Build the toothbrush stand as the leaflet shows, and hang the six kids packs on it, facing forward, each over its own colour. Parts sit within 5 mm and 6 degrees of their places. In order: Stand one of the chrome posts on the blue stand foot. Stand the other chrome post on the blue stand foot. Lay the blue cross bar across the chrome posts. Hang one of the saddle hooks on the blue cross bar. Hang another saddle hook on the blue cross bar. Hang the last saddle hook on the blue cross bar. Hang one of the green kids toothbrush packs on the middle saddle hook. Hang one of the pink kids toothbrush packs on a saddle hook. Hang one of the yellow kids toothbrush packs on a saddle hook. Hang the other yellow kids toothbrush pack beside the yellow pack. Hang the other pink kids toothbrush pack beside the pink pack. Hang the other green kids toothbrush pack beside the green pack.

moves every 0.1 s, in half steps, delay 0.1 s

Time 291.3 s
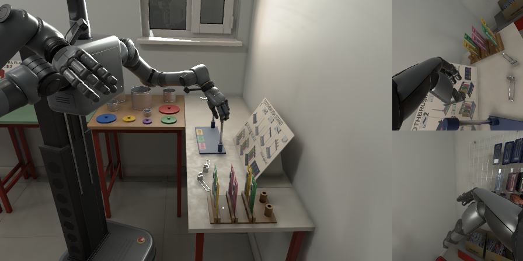C527 R455548390575566490521462410096t517487622i529606623m506607625r482607621e348580391 L530630529531595504447514584032t517477623i526429625m506430624r487460567e440610607

L457566426508508502500
L457570426508508502500
L457570430508506502500
L457570432506504502500
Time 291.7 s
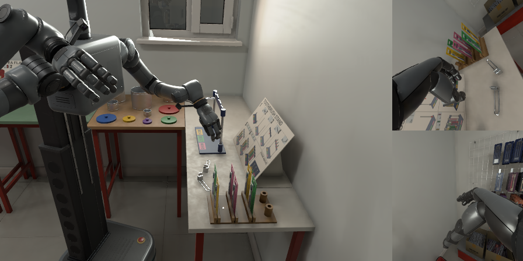C527 R455548390575566490521462410096t517487622i529606623m506607625r482607621e348580391 L520645512530595508453507588032t517477623i526429625m506430624r487460567e442617599

L456570434506504502500
L460568440506502502500
L466568449506502500500
L479558467504502500500
